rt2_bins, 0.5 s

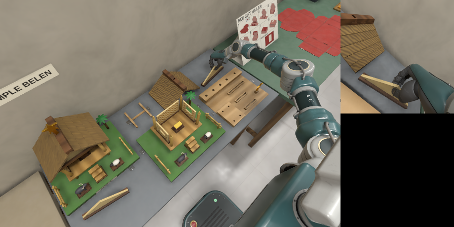R 648 -522 80, 0 0 -100, 100 10 0, 3, tips 15 36 124, 24 54 126, 6 55 125, -10 41 58, -21 39 53. Base. Camera 213 198 897, 39 -33 -86, -67 -74 -2

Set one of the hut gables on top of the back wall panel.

0 128 128 195 128 128 128 255 128 128 128 128 128 128 128 128 128 128 128 128 128 128 128 128 128 128
